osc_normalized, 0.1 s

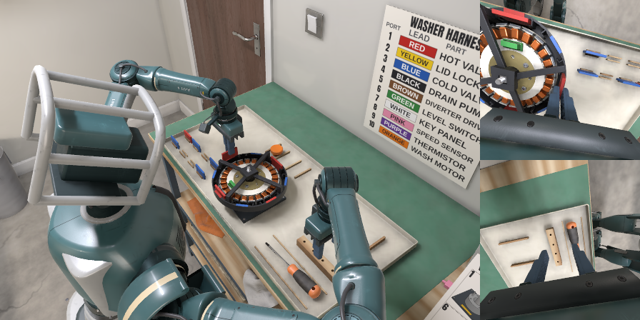R 407 -233 156, 0 1 -100, -100 -1 0, 46. L 427 223 127, 0 0 -100, 0 100 0, 5. Base. Camera 19 -561 878, 36 65 -67, 83 -55 -7

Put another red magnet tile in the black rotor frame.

[0.000, 0.000, 0.000, 0.000, 0.000, 0.000, 0.17, 0.003, -0.006, -0.011, 0.000, 0.000, 0.000, 1.00, 0.000, 0.000, 0.000]
